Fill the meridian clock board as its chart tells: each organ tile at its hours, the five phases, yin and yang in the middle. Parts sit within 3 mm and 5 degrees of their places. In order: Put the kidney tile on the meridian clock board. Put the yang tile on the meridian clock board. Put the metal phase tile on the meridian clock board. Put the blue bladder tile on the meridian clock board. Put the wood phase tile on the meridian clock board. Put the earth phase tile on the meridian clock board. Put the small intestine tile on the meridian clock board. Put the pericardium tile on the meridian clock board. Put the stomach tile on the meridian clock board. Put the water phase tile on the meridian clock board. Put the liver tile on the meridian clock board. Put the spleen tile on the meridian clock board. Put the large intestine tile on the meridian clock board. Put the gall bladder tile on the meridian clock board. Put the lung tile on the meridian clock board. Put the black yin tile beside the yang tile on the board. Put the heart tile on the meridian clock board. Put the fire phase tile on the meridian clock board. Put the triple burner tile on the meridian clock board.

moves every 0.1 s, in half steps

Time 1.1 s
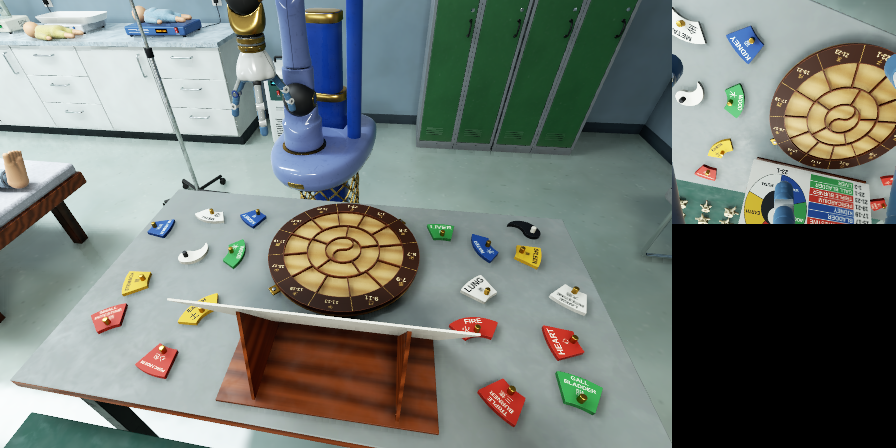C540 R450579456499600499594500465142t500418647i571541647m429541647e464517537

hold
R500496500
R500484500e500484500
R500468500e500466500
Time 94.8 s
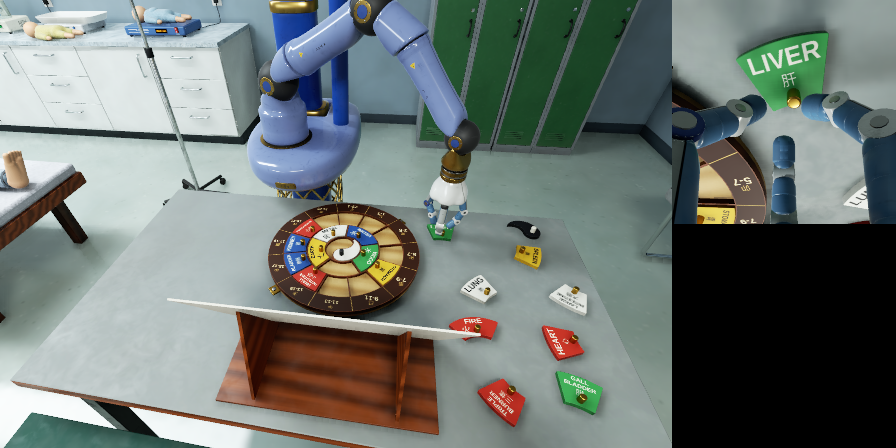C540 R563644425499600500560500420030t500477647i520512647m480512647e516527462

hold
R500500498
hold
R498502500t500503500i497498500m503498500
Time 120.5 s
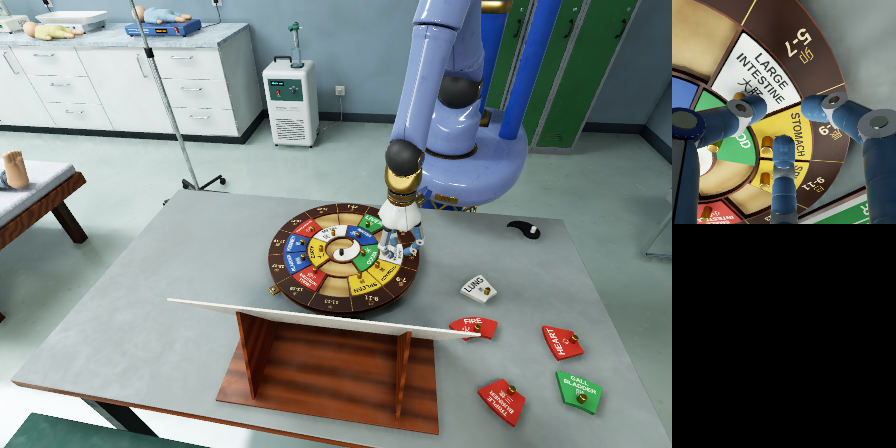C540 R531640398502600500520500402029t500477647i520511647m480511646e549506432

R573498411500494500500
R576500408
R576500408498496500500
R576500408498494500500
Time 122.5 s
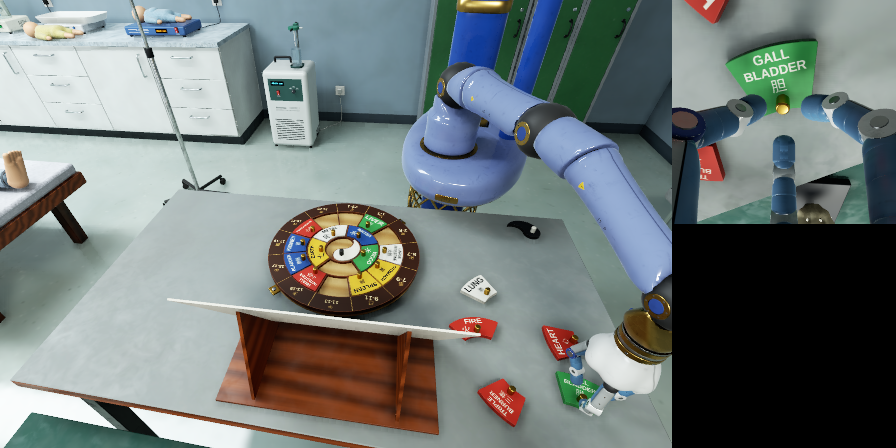C540 R600644316500600500535500406030t500477647i520511647m480511646e588564395

hold
R498512500t500506500i495497500m504498500
R498522502
R498524502t500506500i495497500m504498500
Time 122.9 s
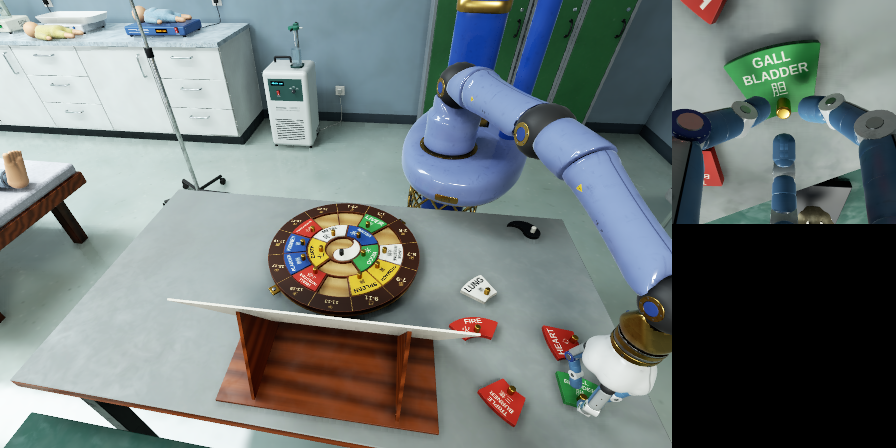C540 R600647317500600500535500406023t500481647i517510647m483510646e588565395

R498520502t500506500i495497500m504498500
R500512500t500506500i495497500m504498500
Rt500506500i495497500m504497500
Rt500506500i495497500m504497500
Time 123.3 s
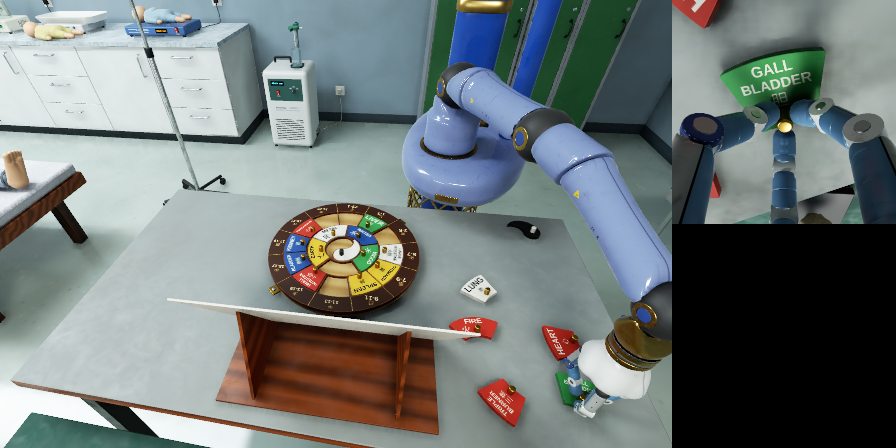C540 R600650317500600500535500406011t500488647i511507647m487508647e588567395

Ri495497500m504497500
Rt500503498i495497497m504498498
Rt500506496i491495494m508496495
R500498500t500510494i488493491m512493492
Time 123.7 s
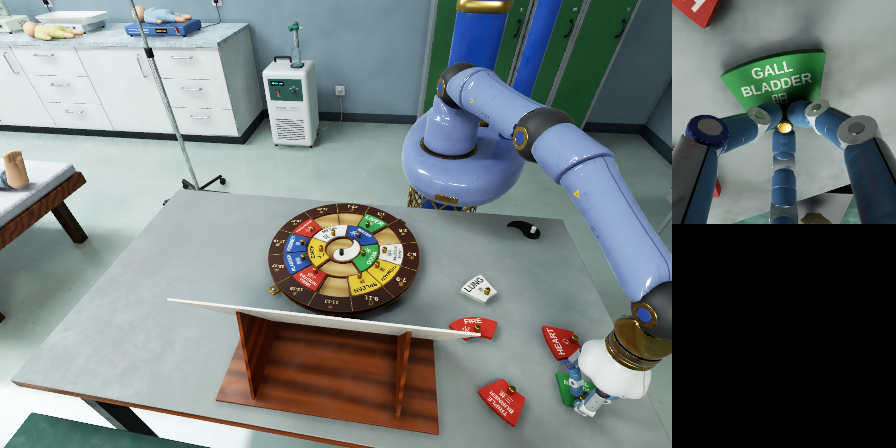C540 R600650317500600500535500406008t500490647i510506647m488507647e588567395

R500484500t500509495i489493493
R498468502i489494493m510494494
R488454514
R477450529500498500500
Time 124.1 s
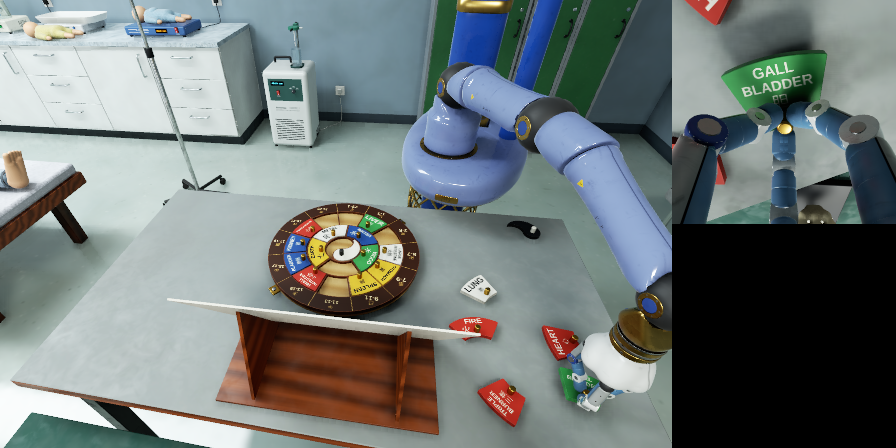C540 R599644318500600499535499406007t500490646i509506647m488507646e587559396

R459456552500496500500
R443470574502494502500e481384538
R429482591502494502500
R423492600502494500500
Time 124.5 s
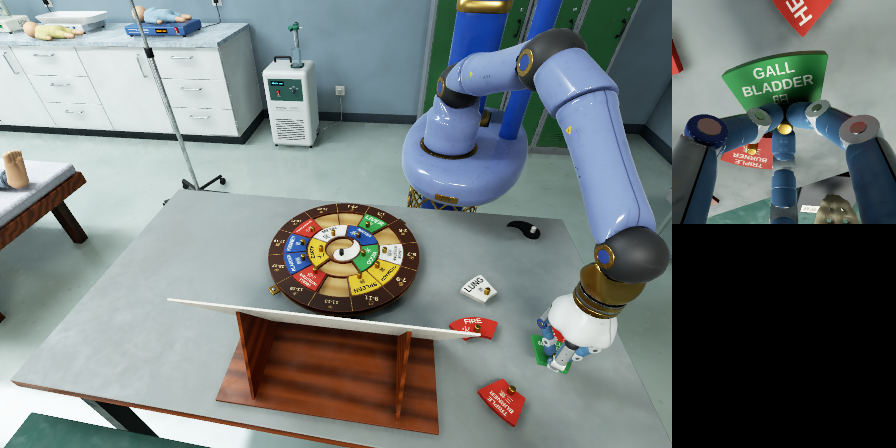C540 R588637332500600499538499408007t500490646i509506646m488507646e582535403

R418498603502494500500
R418498603502494502500
R420498603502494502500
R419500601502492502500
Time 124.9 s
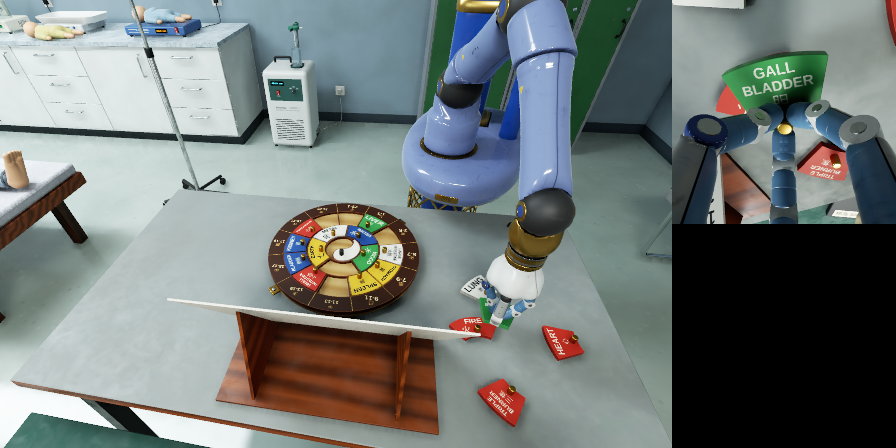C540 R570637354500600498542499409007t500490646i509506646m488507646e573518413

R417500601502492500500
R419498601502494500500
R420498603502494502500
R421500600502494502500
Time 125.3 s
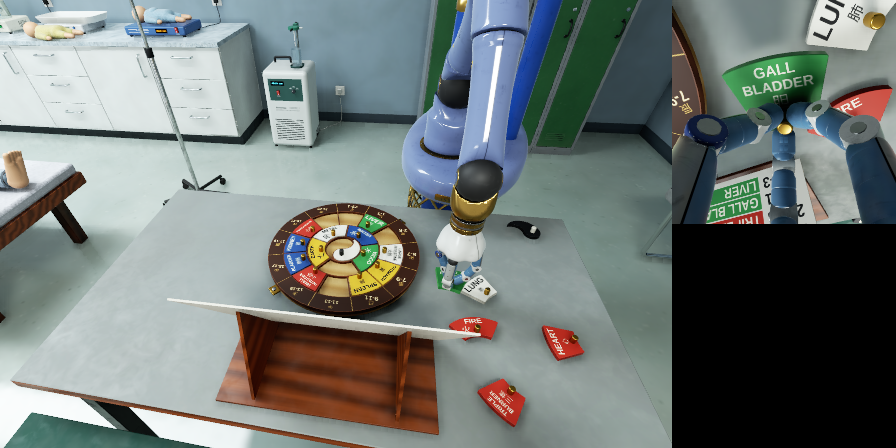C540 R552637376500600498547499412007t500490646i509506646m488507646e562509424

R419500601502494500500
R419498601502492500500
R419498601502492502500
R421500598502494502500
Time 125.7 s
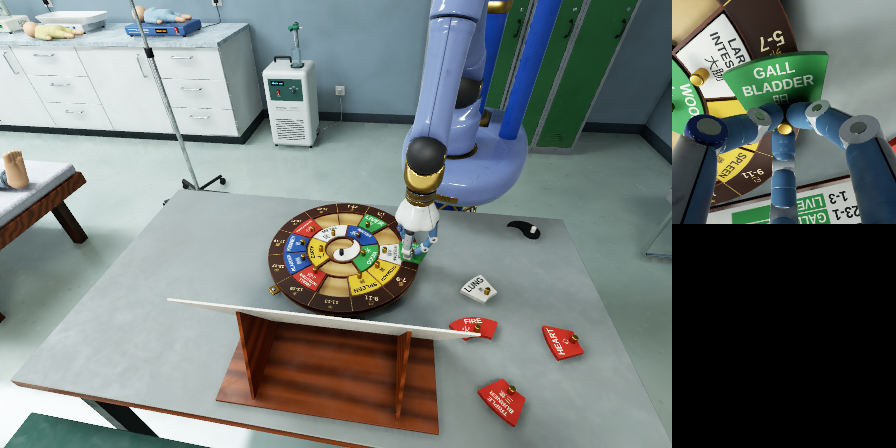C540 R537637395500600499551499414007t500490646i509506646m488507646e552504435

R419500601502494500500
R419498601502494500500
R419500601500494500500m511495494
R423500598500494502500
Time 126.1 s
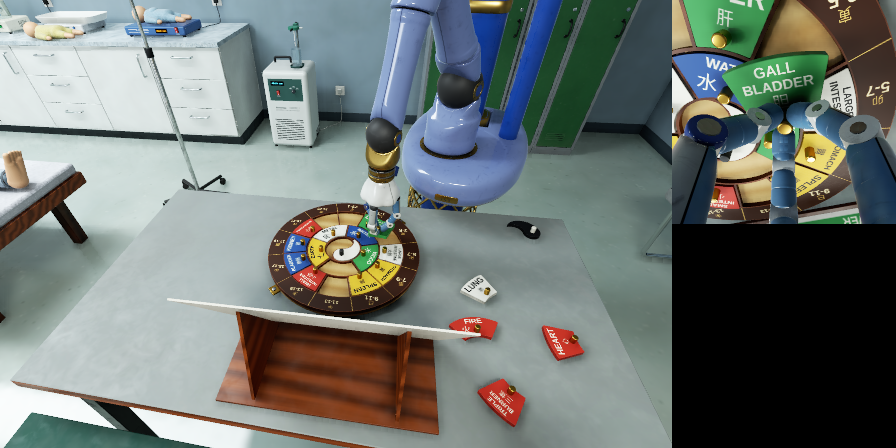C540 R517637419500600499556499417007t500490646i509506646m488507646e540502447

R428500591500494502500
R434500582502494502500
R450510560502496500500
R469518538
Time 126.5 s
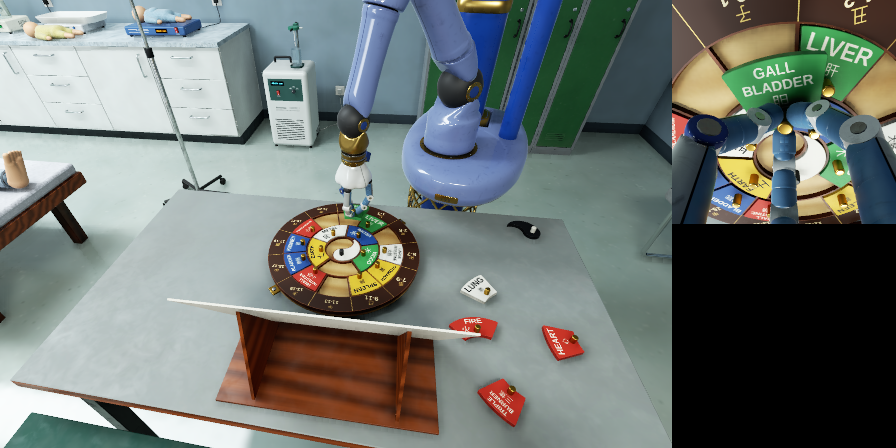C540 R504638436499600499559500419007t500490646i509506646m488507646e532502458

R485526519
R497526507500500502500
R502516500
hold
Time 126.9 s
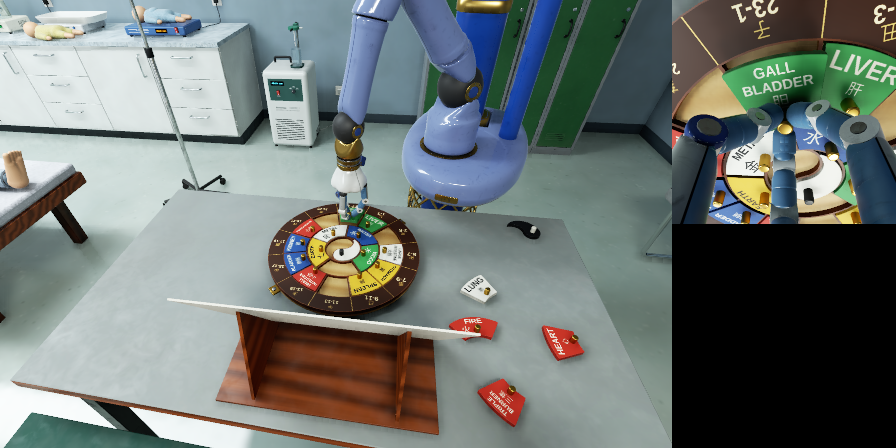C540 R501643439499600499559500420007t500490646i509506646m489507646e528505457

R500500500
hold
hold
R498504502503496504500
R497510505505494505500
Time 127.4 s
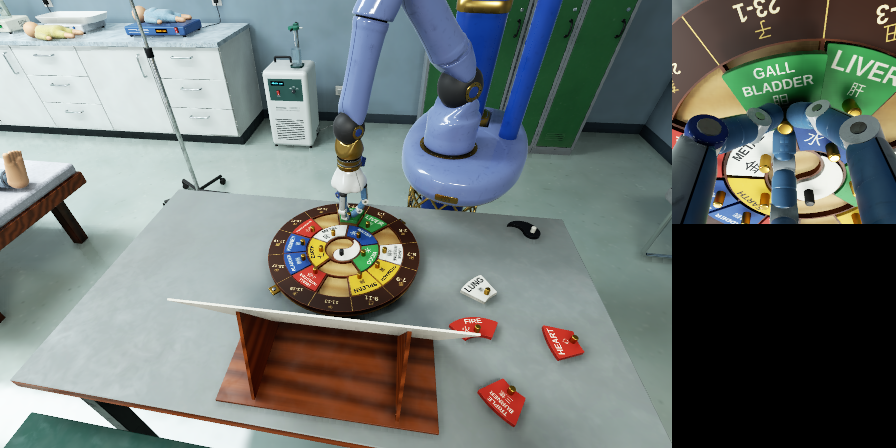C540 R501643439498600500560501420007t500490646i509506646m489507646e528506456

R498514502
R500514502
R500512500500498500500
R500510500
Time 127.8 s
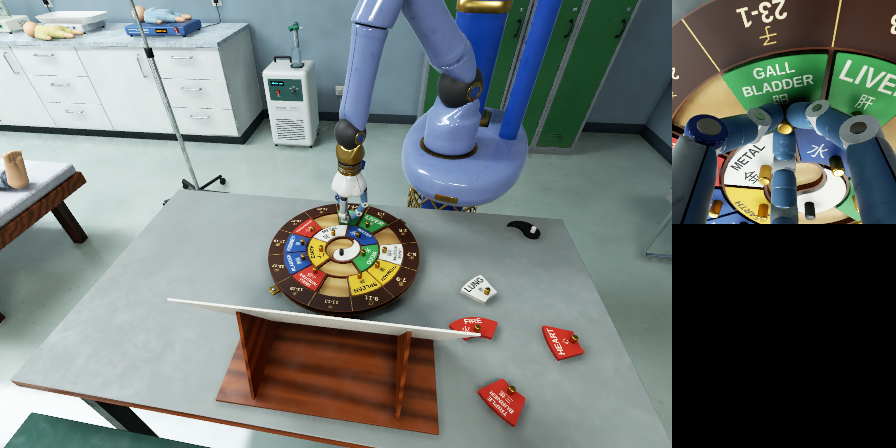C540 R501646440497600501562503422007t500491646i510506647m489507646e526508453

R500506500
hold
hold
hold
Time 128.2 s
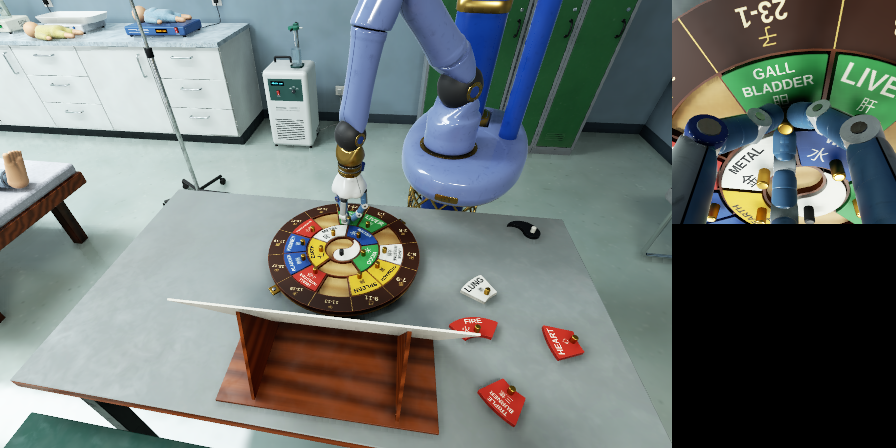C540 R501647440497600501562503422007t500491646i510506646m489507646e526508453

R500500500t500504498i494497497m506497497
R500502500t500499500i499500500m501500500
Ri501500500m499500500
Rt500499500i502501500m499501500
R500498500t500498500i502501500m498501500
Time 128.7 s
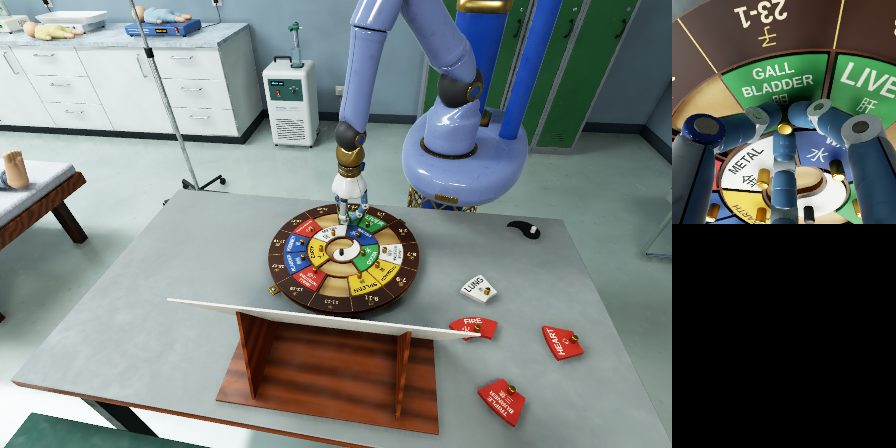C540 R501647440497600501562503422010t500489647i511506646m487508646e526508453

R500494500t500497500i503502500m498501500
R500482500t500490500i507504500m493504500
R502472498t500490500i508504500m493504500
R510472488m495502500
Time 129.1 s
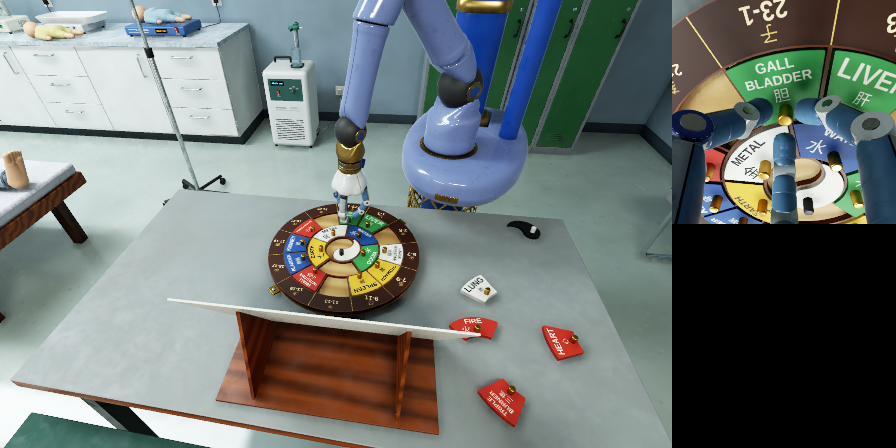C540 R501644439497600501562503422024t500480647i517510646m482511646e528506454

R523478471m498500500e532484486
R541484448500498500500e539488468
R560490428500496498500e543492457
R574494415e545496449
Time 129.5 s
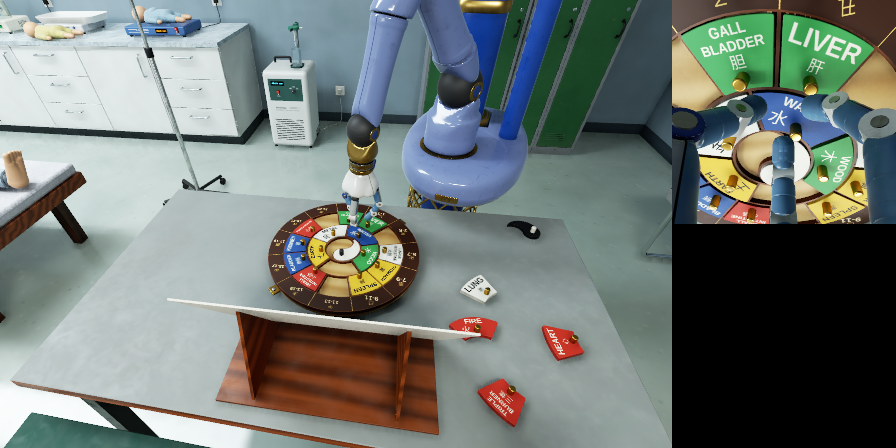C540 R508641431497600501563503422030t500477647i520511647m480511646e536503449

R582498407500496498500
R588500406
R591500410500496498500
R594500413500496498500
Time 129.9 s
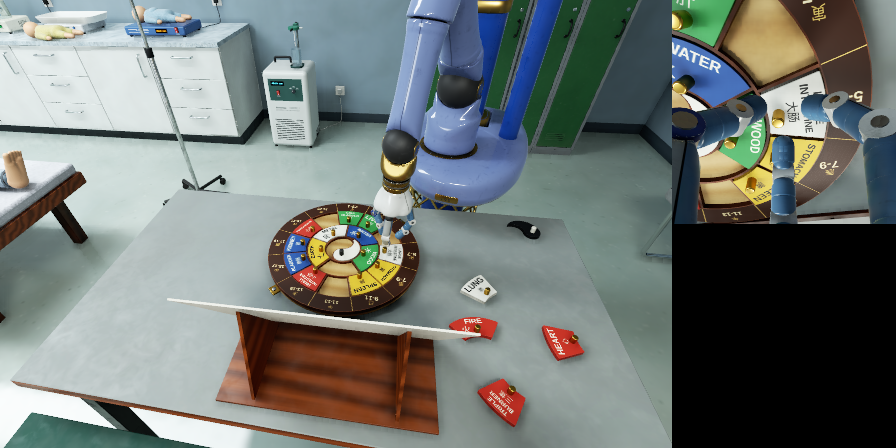C540 R528640409498600501565502424030t500477647i520511647m480511646e548504437

R597500419498496498500
R599500422498496498500
R602500426500496498500
R607504429500496498500
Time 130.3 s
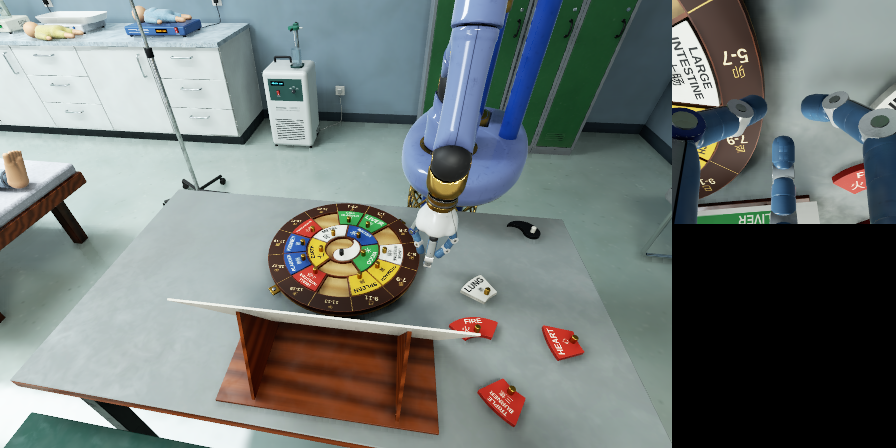C540 R550640392498600501567502426030t500477647i520511647m480511646e561506428

R607508433498496498500
R601514440498496498500
R590516449500496498500
R568514461
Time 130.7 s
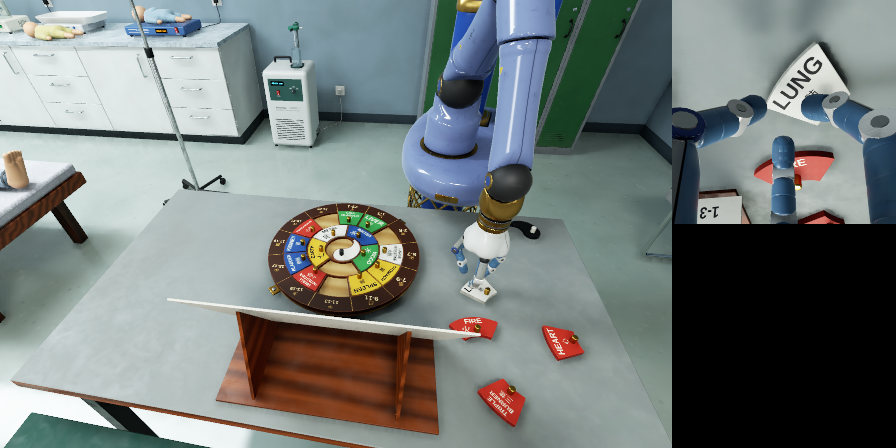C540 R572643379499600501569501428030t500477647i520511647m480511646e573511421

R544510475498498498500
R521506490
hold
hold
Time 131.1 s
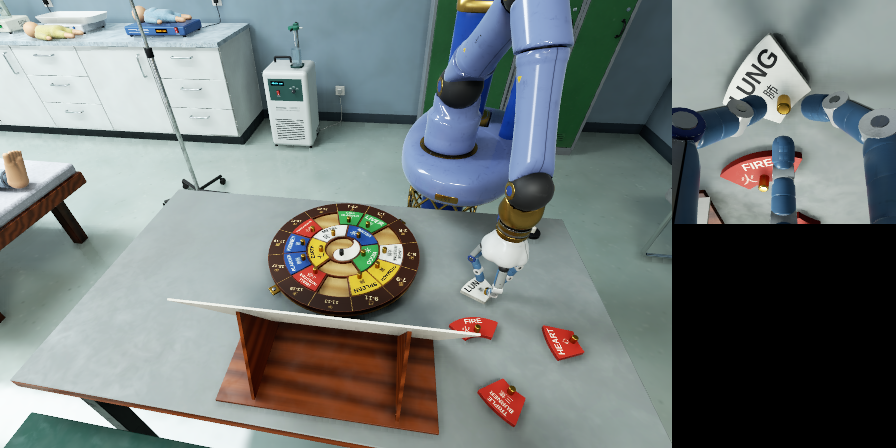C540 R578644376499600500570500428030t500477647i520511647m480511646e576513418

hold
R498512500t500505500i496498500m504498500
R498524502
R498526502t500505500i496498500m504498500
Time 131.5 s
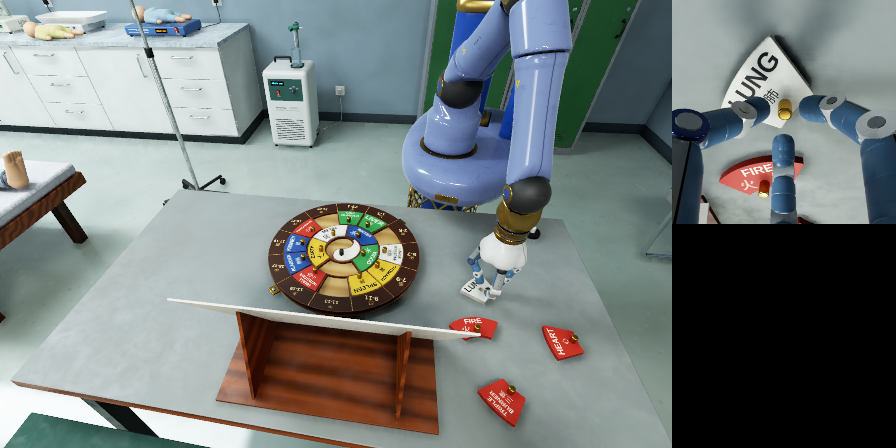C540 R578647376500600500570500428024t500481647i518510647m482510646e576514417

R500520500t500505500i495498500m504498500
R500510500t500505500i496498500m504498500
Rt500505500i495497500m504498500
Rt500505500i495497500m504498500
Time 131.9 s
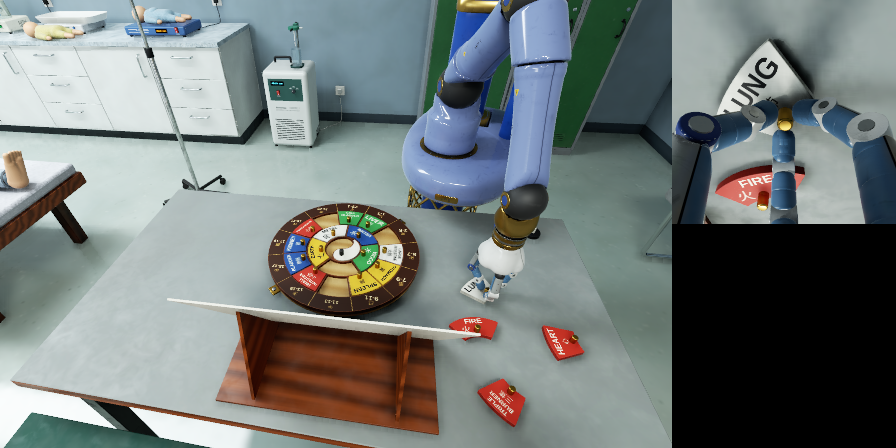C540 R578650376500600500570500428013t500487647i513508647m486508647e576516415

R500500500t500505500i495497500m504498500
Rt500503500i499499500m504498500
Rt500503498i496497497m504498498
R500498500t500506496i491495494m508496495
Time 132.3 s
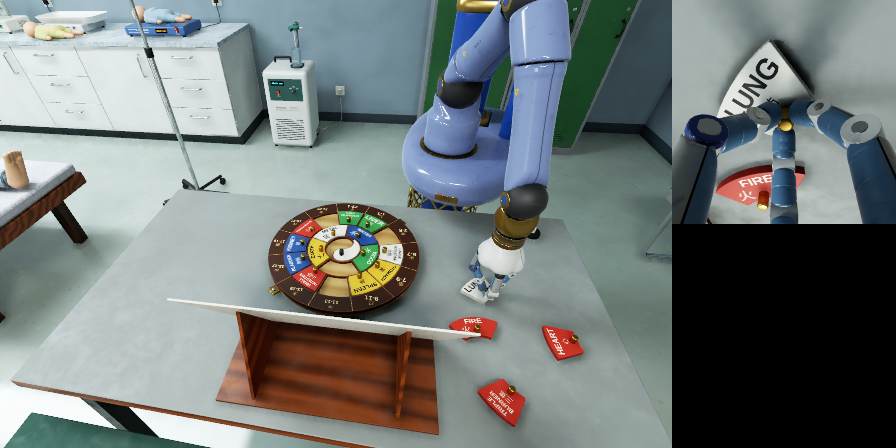C540 R578650376500600500570500428008t500489647i511506647m488507647e576516415

R500486500
R498468502500502498500
R490454510500510498500i492496496
R475450519500522500500
